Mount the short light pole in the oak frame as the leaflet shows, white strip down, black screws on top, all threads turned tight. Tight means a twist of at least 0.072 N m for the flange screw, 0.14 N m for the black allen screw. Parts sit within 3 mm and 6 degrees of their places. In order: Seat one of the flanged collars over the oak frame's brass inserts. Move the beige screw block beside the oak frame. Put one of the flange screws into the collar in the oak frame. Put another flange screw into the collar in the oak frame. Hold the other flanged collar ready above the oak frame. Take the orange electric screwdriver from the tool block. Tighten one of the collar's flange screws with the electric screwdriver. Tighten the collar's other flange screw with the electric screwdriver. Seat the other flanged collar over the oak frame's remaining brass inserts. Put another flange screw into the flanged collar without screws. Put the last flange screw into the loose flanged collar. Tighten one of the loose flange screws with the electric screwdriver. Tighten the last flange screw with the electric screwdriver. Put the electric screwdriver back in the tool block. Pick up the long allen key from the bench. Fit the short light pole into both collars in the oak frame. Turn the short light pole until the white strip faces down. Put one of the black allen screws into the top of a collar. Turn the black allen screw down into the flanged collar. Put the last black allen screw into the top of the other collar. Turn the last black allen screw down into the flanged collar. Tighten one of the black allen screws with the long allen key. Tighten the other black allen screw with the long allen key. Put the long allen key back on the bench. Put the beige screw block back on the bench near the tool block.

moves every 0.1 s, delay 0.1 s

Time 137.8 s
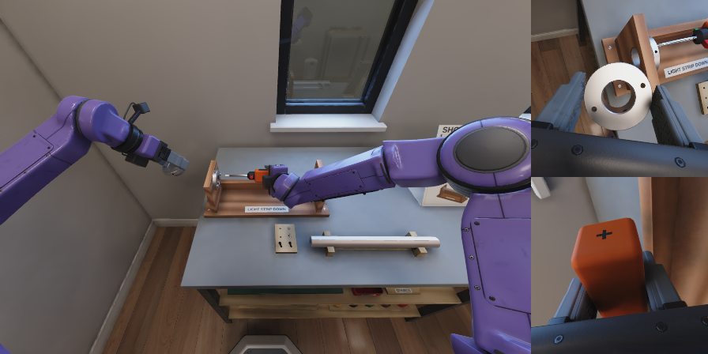C545 R502625372476552582500584446046e570544294 L432597356533586540590484459071e371576266 E500545

R523480445493506489500 L510501499496497496500e503503506
R526484441491508487500 L521503498492493492500e507505513
R528485442490508485500 L534506498487489487500
R529487442490508485500 L545508498483486482500
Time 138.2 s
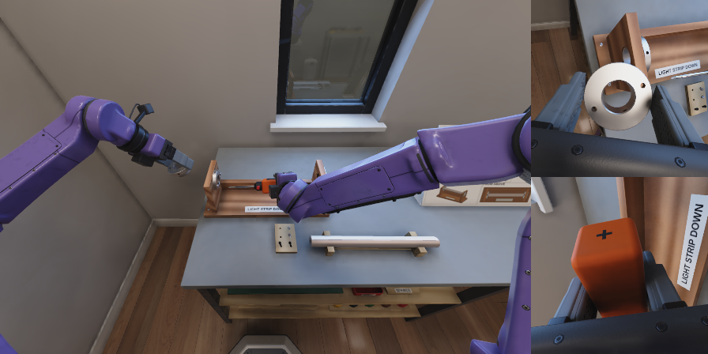C545 R510618352489561578507579439046e570528282 L438598355537586536591475466071e372576269 E500545

R529485441490509485500e492467454 L551509499481484480500
R527485446491506483500e506480466 L554509498480483479500
R524486457492500481500e519493482 L555509499480483479500
R520488474494491477500e531506499 L555509499480483479500
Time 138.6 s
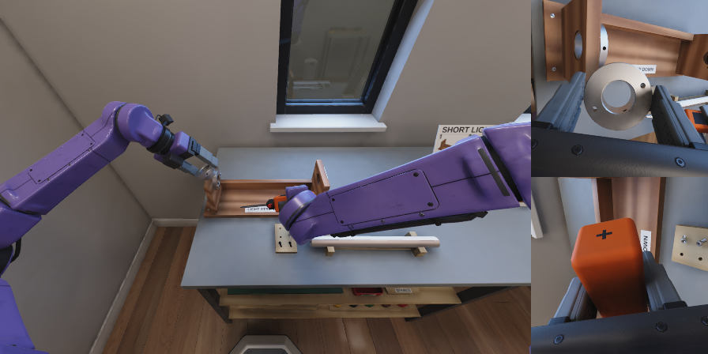C545 R520612332509570571516569429046e568516266 L457601355552582523585447495071e378580278 E500545

R517490493496481474500e532513509 L555509500480483478500
R514490507497474471500e528513509 L555508500480483478500
R512490514498470470500 L554507500480483478500
R511490517498468470500 L553507500480483478500
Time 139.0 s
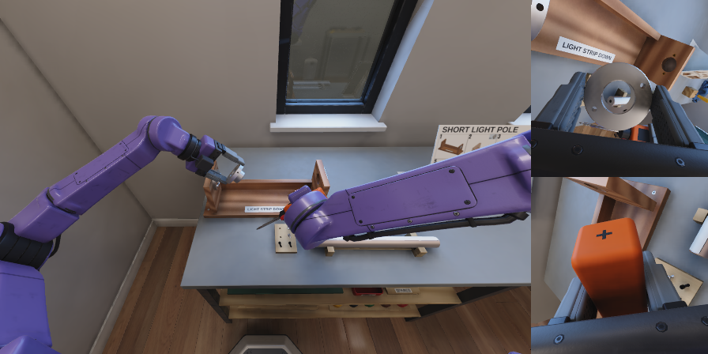C545 R526609329515570570555552435046e579519266 L477605354569571516565430529071e384587284 E500545

R511491517498468470500 L553507501480483478500e520529511
R510491517498468469500 L554507501479483478500e522531510
R509491517498467469500 L554507502479483479500e524531509
R510490517498467470500 L551507502480483479500
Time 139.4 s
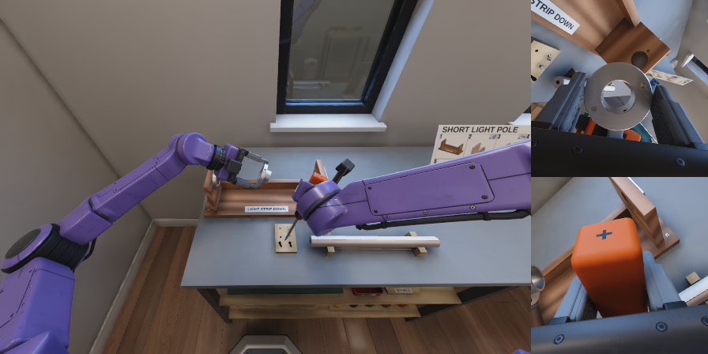C545 R530605336513567573592520466046e586522267 L498608355583554515535428560071e392596289 E500545

R510490516498467470500 L548506502482484480500
R511490516498468470500 L540504501485486483500
R510491516498468469500e519510496 L529502501489490488500
R514490516498469469500e519510495 L516501500494494493500
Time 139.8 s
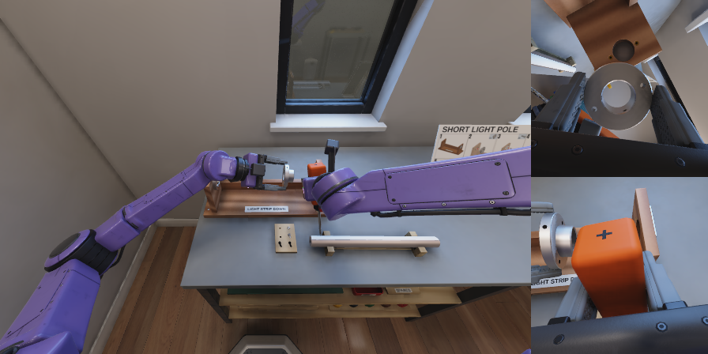C545 R534602342507565575598481507046e594526265 L515610355590538522506440580071e401606291 E500545

R522489514498471468500e520510491
R534487514498475467500e521508486
R547486514498479465500e523511483 L500499499
R557486514498482464500e529520484
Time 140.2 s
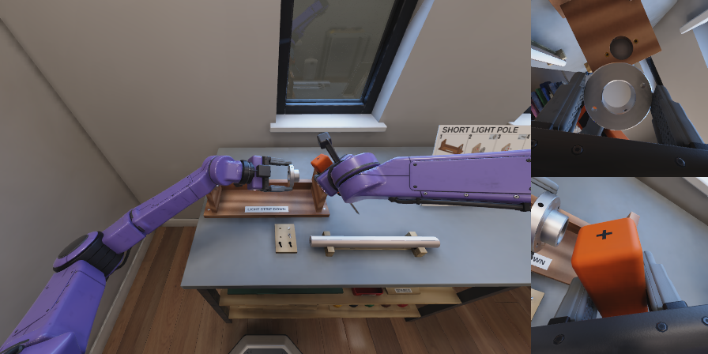C545 R544598348507565575573445541046e602530262 L517610355591535524500443582071e403609292 E500545

R562486514498483463500e532526484
R562486513498484463500e534532485
R560484513499485465500e529530484
R551487511499488470500e522524485
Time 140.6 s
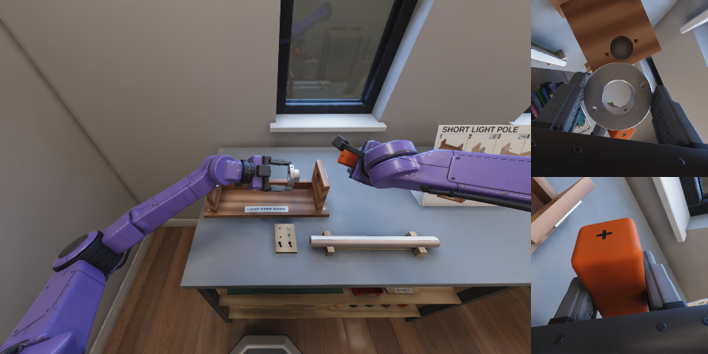C545 R566593353520561577530422555046e614539256 L517610355591535524501443582071e403609292 E500545

R537490508500491477500e508506486
R522494504500494485500e498491489 L499500499500500499500
R510495501e495488493 L499499500
hold
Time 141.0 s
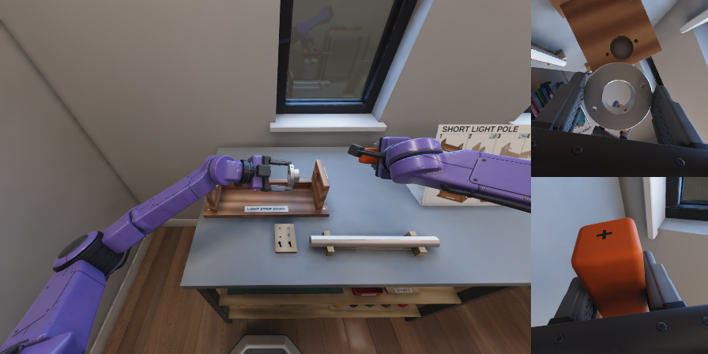C545 R580590356526555579502418557046e618543250 L517610355591535524500443582071e403609292 E500545

hold
hold
R499498500 L505504503
R499498500 L510510506
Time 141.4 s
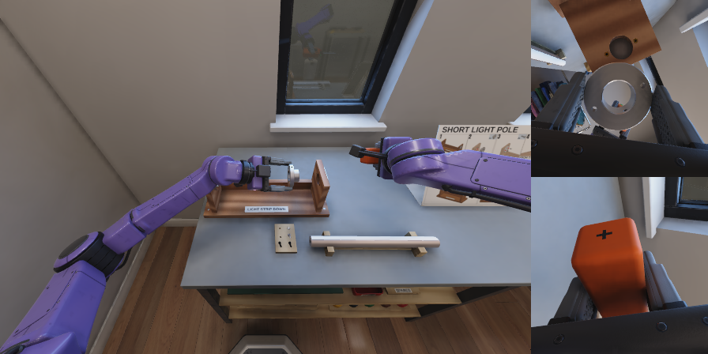C545 R580590356527555579501418557046e618542250 L518610356591534524500443582071e403609291 E500545

L520519513
L527526518
L533528520500500501500
L532526519
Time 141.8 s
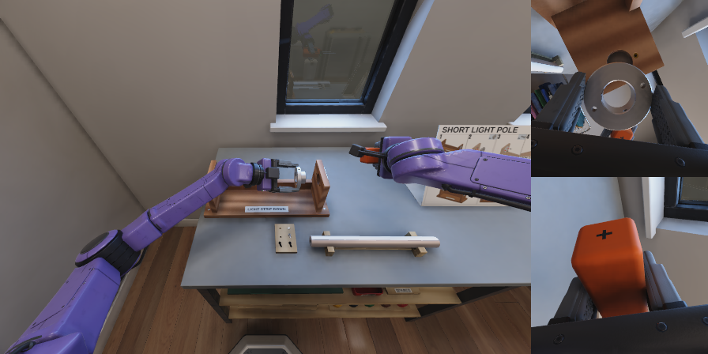C545 R580590356527555579501418557046e618542250 L526618361591534523501443582071e410611294 E500545

L528519514
L521513509
R499498499 L513506504
L507501501
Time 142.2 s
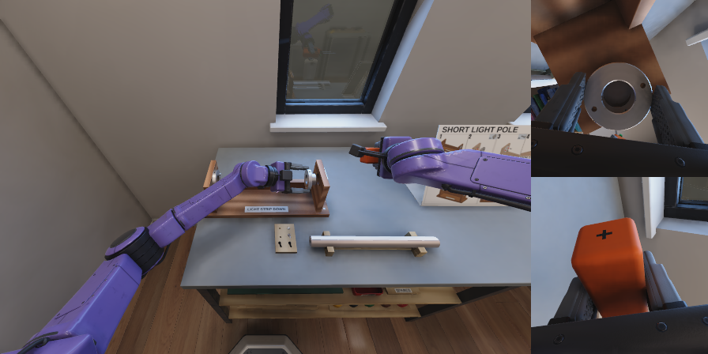C545 R580590356527555579501418557046e618542250 L536625366591535523501443582071e423613297 E500545

L503499500
hold
hold
hold
L500499499500501499500
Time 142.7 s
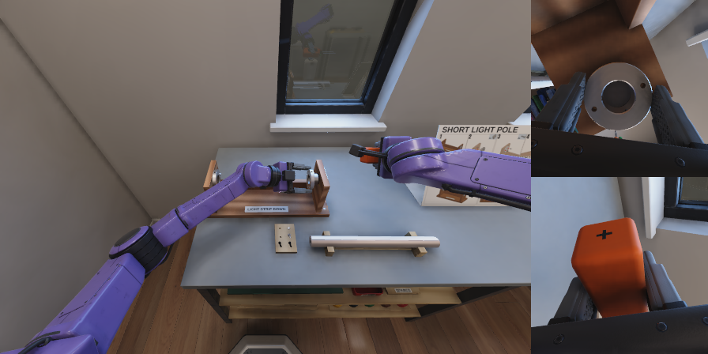C545 R580590356527555579501418557046e618542250 L537625366591535523501443582071e425613297 E500545

L502499499500501498500
L504499500
L505499500
L506499500
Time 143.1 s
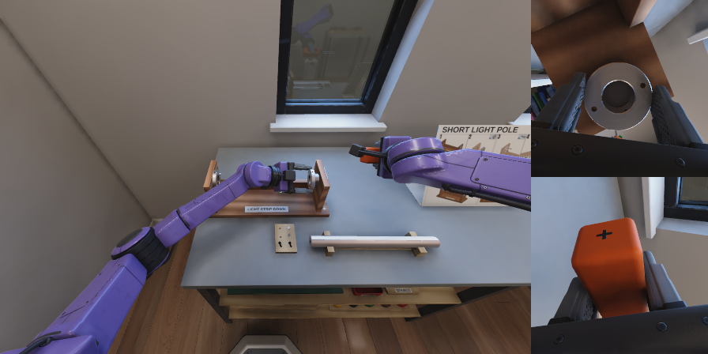C545 R580590356527555579501418557046e618542250 L538625366591534523501443582071e426613297 E500545

L506499499
L506499500
L506499500
L506499499
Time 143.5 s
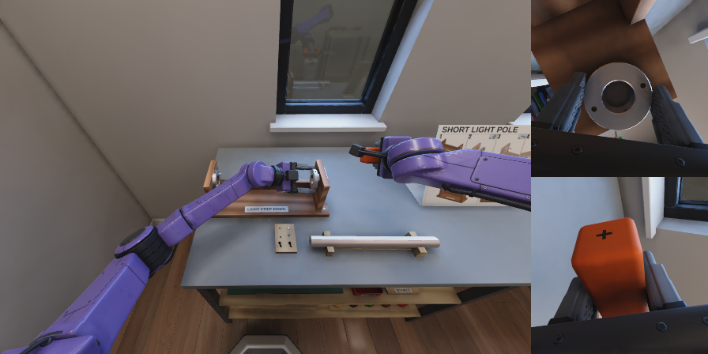C545 R580590356527555579501418557046e618542250 L540625366591534522501443582071e427613297 E500545

L505499499
L505499499
L505499500
L504499500
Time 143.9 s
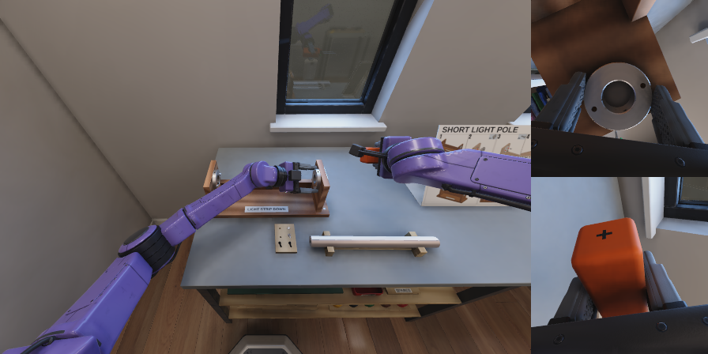C545 R580590356527555579501418557046e618542250 L542625366591534523501443582072e429613298 E500545

hold
hold
L501500500
hold
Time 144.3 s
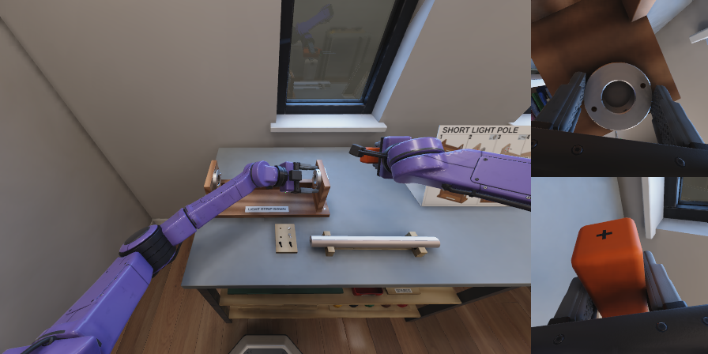C545 R580590356527555579501418557046e618542250 L543625366591534523501443582071e430613298 E500545

hold
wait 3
L500500500
hold
hold
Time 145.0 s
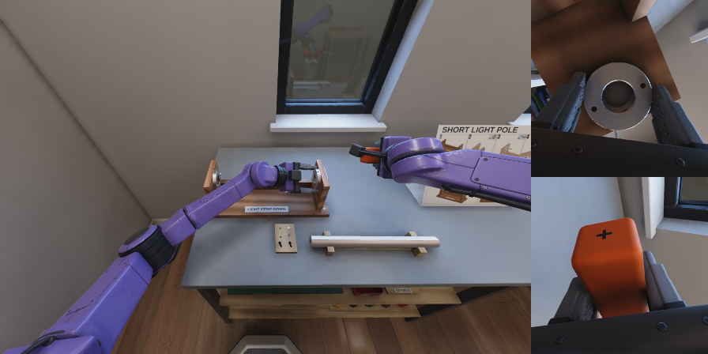C545 R580590356527555579501418557046e618542250 L542625366591534523501443582071e430613298 E500545

hold
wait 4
L500500500500500500515
hold
hold
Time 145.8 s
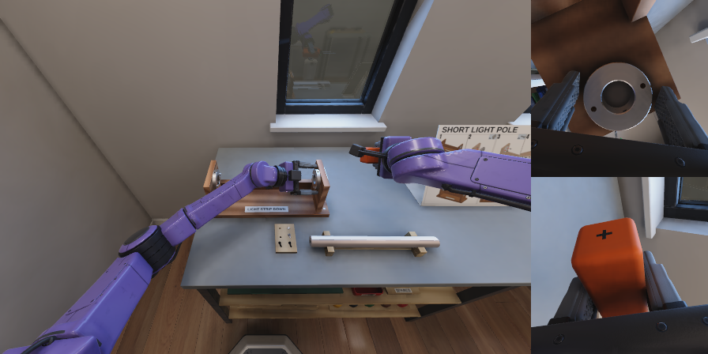C545 R580590356527555579501418557046e618542250 L542625366591534523501443582086e430613298 E500545

hold
L499499499
L497499499
L494499499
L485500498502501501500
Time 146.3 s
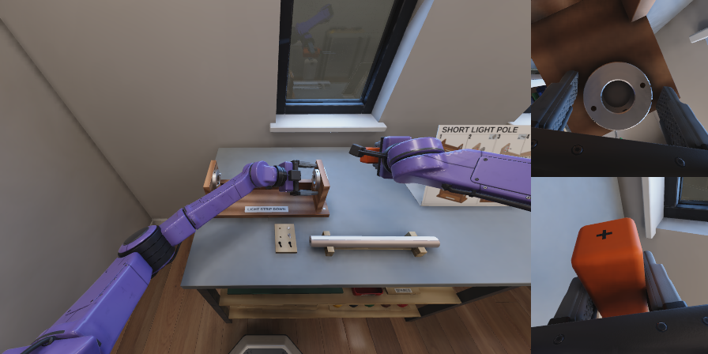C545 R580590356527555579501418557046e618542250 L542625366591534523501443582086e429613298 E500545

L476500497503502502500
L471502493507504505500
L473505488512506509500
L480508483518509514500
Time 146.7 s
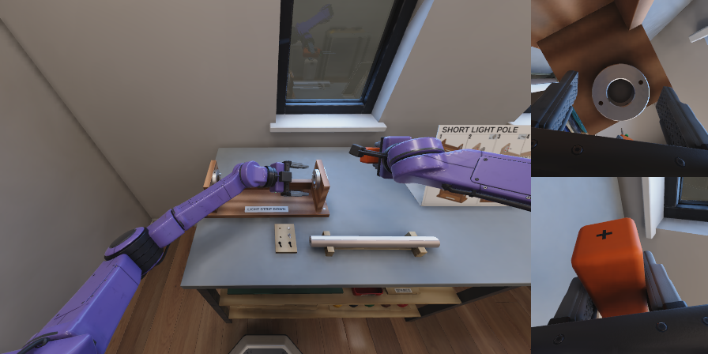C545 R580590356527555579501418557046e618542250 L533626364591536522506438578086e423613297 E500545

L487509480521511517500
L491509479523512518500
L492509479524512519476
L491509479524512519500
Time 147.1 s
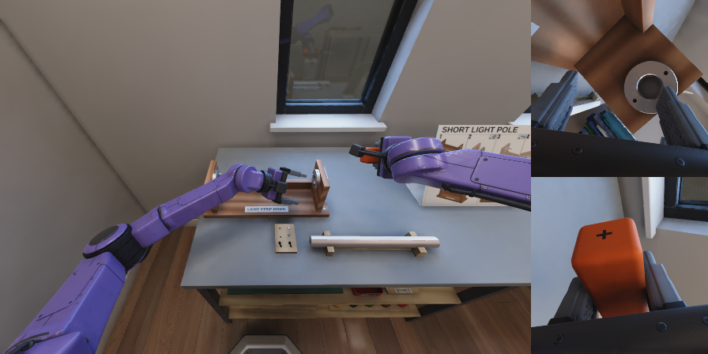C545 R580590356527555579501418557046e618542250 L528629357585549522530423556086e414609297 E500545

L491509479523512519482
L491510479523513519500
L491509480523513519495
L491509480523512518500
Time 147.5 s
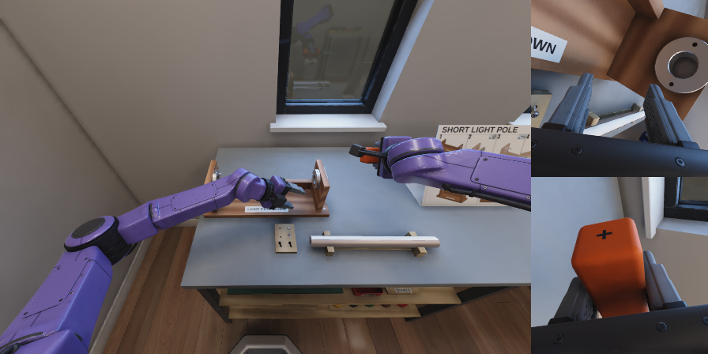C545 R580590356527555579501418557046e618542250 L525633350575561526556421523052e409602297 E500545

L491508481524512518495
L491508480524512519500
L491508481524512519495
L491508481523512519500
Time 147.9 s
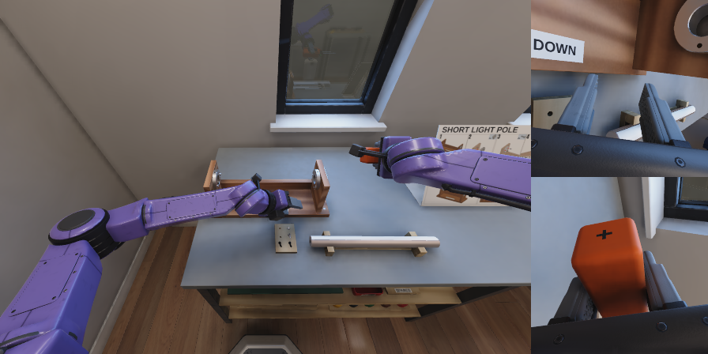C545 R580590356527555579501418557046e618542250 L521636342564568536575435489042e406595298 E500545

L492507481523512518494
L491506481523512519500
L491507481524512519500e502488503
L492506481523512518500
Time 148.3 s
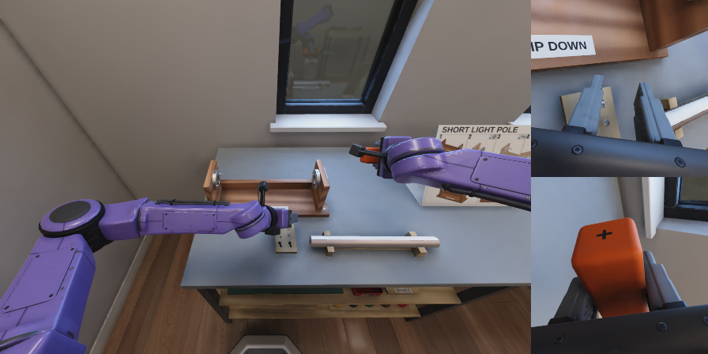C545 R580590356527555579501418557046e618542250 L518639335554569548584462460036e405589299 E500545

L493506482521511517500
L494504486517509514500
L496503490513506510500
L498502494507503505500
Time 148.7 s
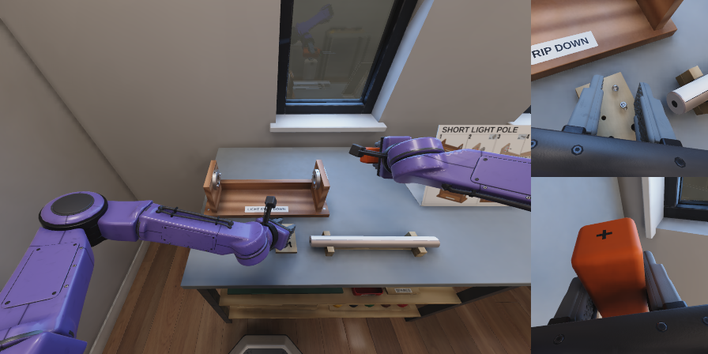C545 R580590356527555579501418557046e618542250 L515641329548565559582492443036e407585300 E500545

L499500498503501502500
L499500499
hold
hold
hold
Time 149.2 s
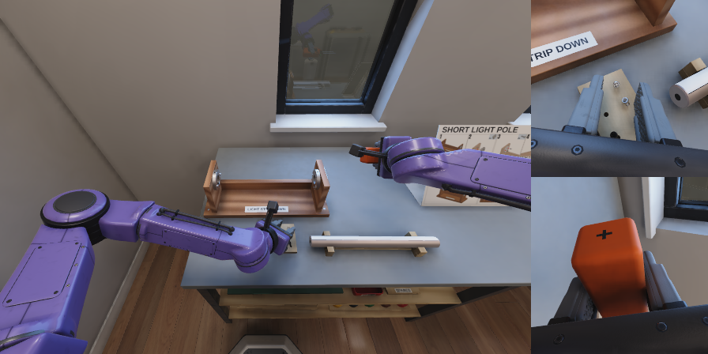C545 R580590356527555579501418557046e618542250 L515641328547564561581497441036e408584301 E500545

hold
hold
L499500500
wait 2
L500500500
hold
L501501501500500501480
L502502503498500501500
L504505506496500502500
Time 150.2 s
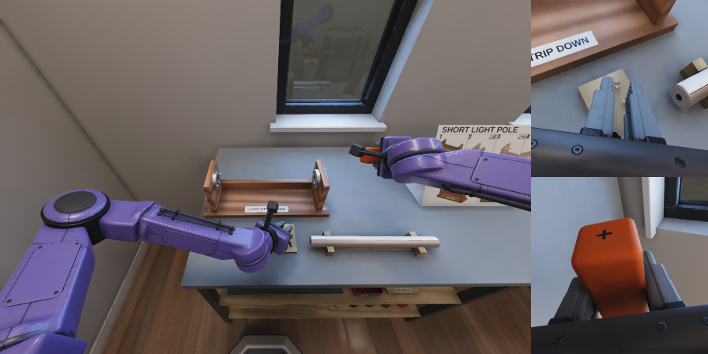C545 R580590356527555579501418557046e618542250 L515642329546564561581497441016e408584301 E500545

L507509510495501502500
L508512511494501503500
L507513511495500502500
L506511508497500502500
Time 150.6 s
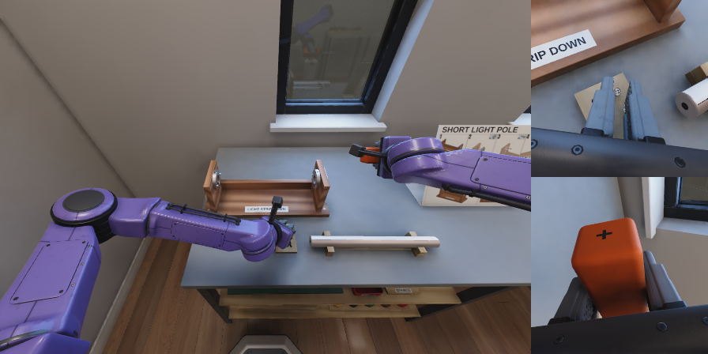C545 R580590356527555579501418557046e618542250 L517646332545570556581496441016e411584302 E500545

L504508504
L501505502
L500502500
hold
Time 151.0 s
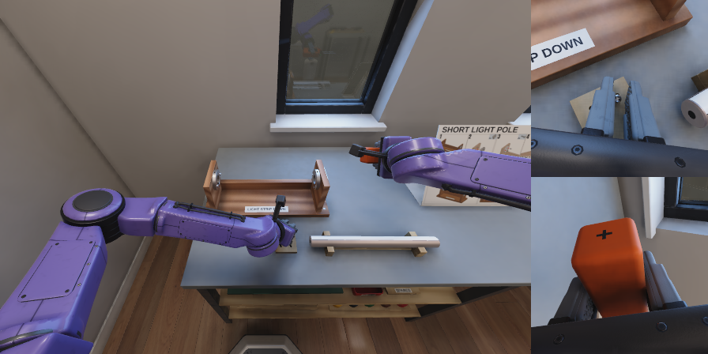C545 R580590356527555579501418557046e618542250 L519649334544571555581496441016e414585303 E500545

L500500499500500500484
hold
hold
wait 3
L499496499
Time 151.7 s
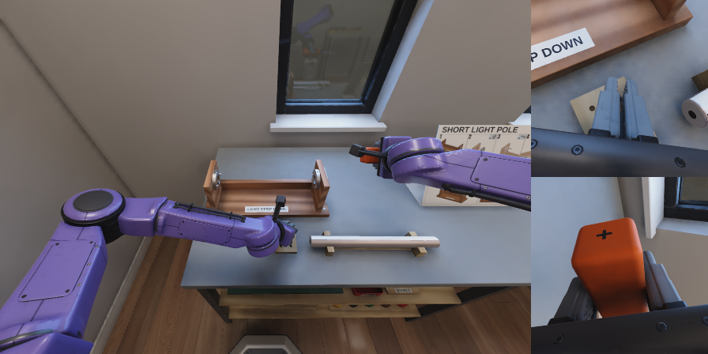C545 R580590356527555579501418557046e618542250 L519649334544571555581496441008e414586303 E500545

L498491499499500499500
L498484501498499497500
L499480503495498494500
L502480508490495488500
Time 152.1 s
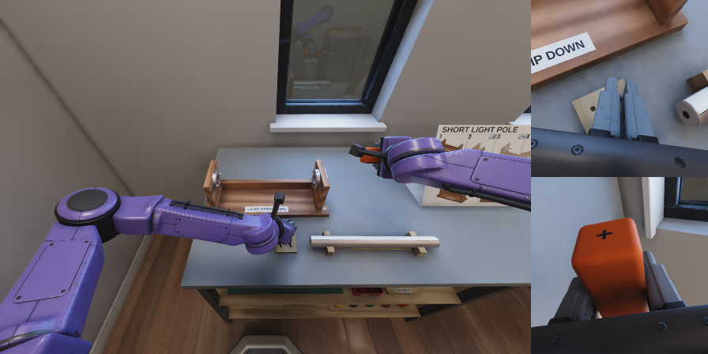C545 R580590356527555579501418557046e618542250 L518645334545571554581493442008e413584302 E500545

L505482514485493482500
L507486519481491478500
L508488521480491476500
L508488522479491475500
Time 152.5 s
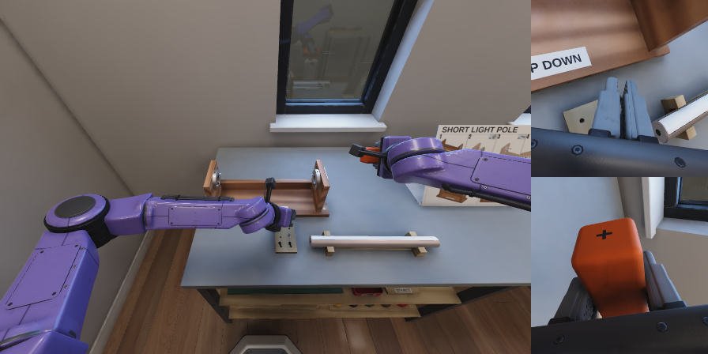C545 R580590356527555579501418557046e618542250 L520639340556570544581464454008e408587301 E500545

L509487522479491475500
L509487522479490475500
L508487522479490475500
L508487523479490475500
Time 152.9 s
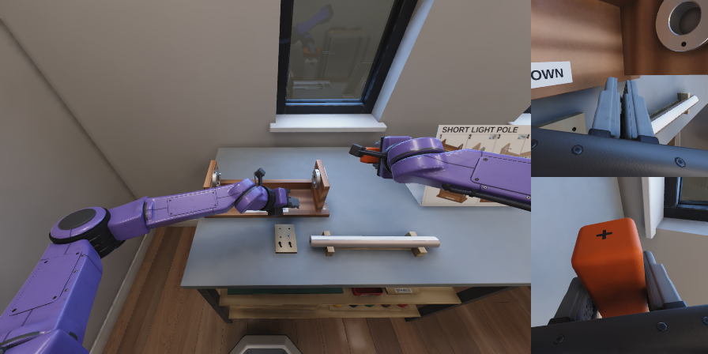C545 R580590356527555579501418557046e618542250 L524634348573560534568430479008e406595298 E500545

L508486523479490475500
L508486523479490475500
L508485523479490475500
L507485524479490475500
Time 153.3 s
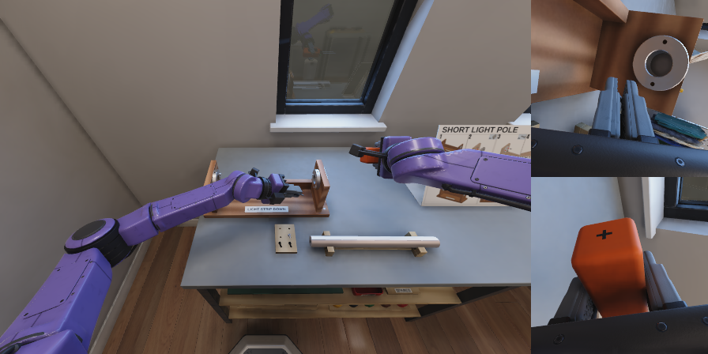C545 R580590356527555579501418557046e618542250 L527629357585543529542410510008e408603297 E500545

L507486524479491476500
L507488524481491477500
L508491524484492480500
L509497522489494486500
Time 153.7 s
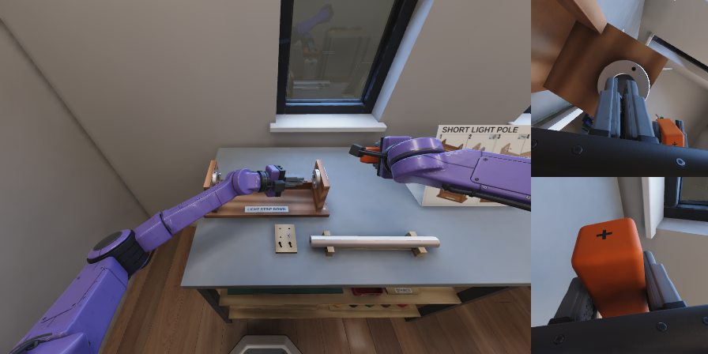C545 R580590356527555579501418557046e618542250 L530624366592524530511408538008e415613295 E500545

L510502520493496492500
L509504515
L506504510
L502502505
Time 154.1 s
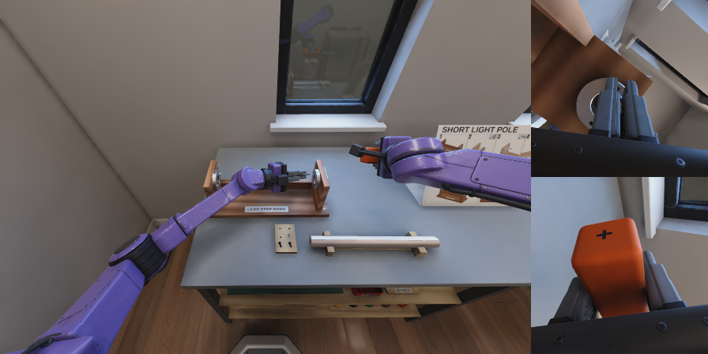C545 R580590356527555579501418557046e618542250 L534625373593517533500411546008e424617295 E500545

hold
hold
hold
L501500500500502499500
L502500501500506497500
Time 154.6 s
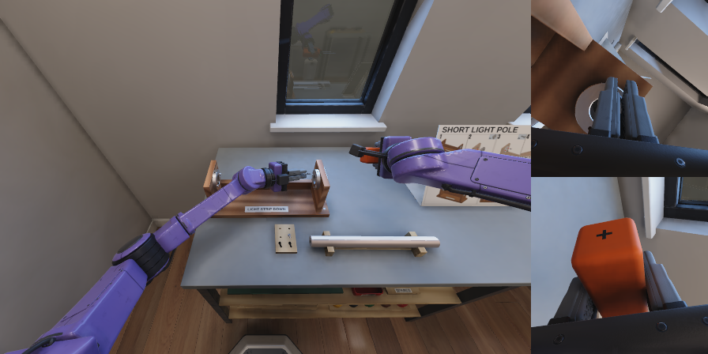C545 R580590356527555579501418557046e618542250 L534625374593517533501411546008e425617295 E500545

L504500500500510496500
L505500500500511495500
L505500499500509495500
L505499500500505497500
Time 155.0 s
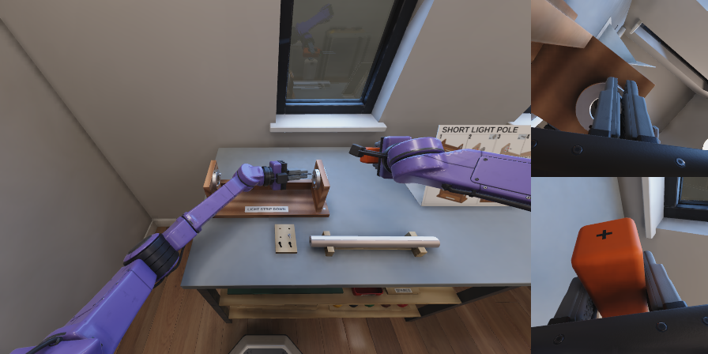C545 R580590356527555579501418557046e618542250 L536625374597513521501411546008e431618295 E500545

L506499499
L506499500
L507500499
L507499500
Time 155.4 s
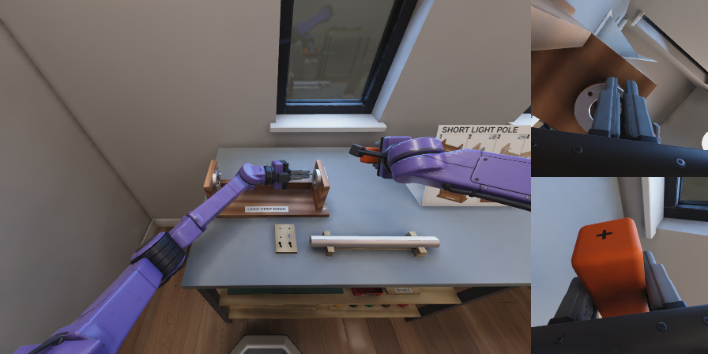C545 R580590356527555579501418557046e618542250 L538625374598511519501411546008e435617296 E500545

L500500500
L499499499
hold
L500499499
